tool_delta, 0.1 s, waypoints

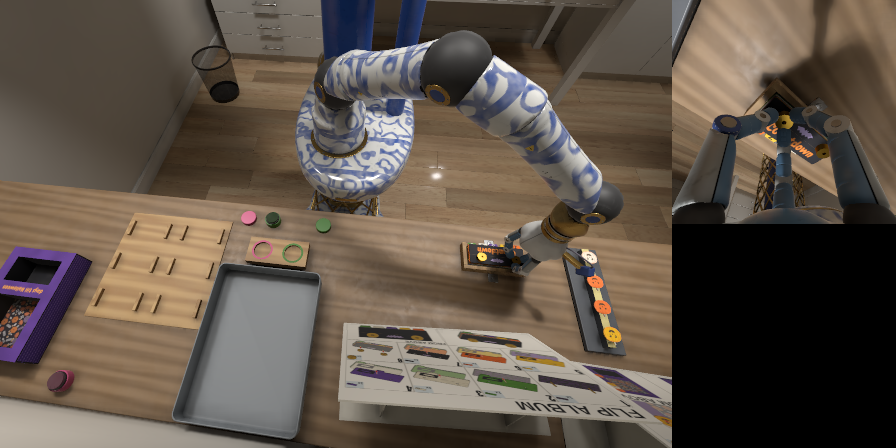R 417 694 274, -1 100 0, -99 -1 -12, 16, tips 0 -16 146, 14 8 146, -14 8 147. Base. Camera 746, -2 88 48, 100 2 0

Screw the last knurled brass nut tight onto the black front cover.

R500501500500500500506t500497500i504501501m498502500 B500500500
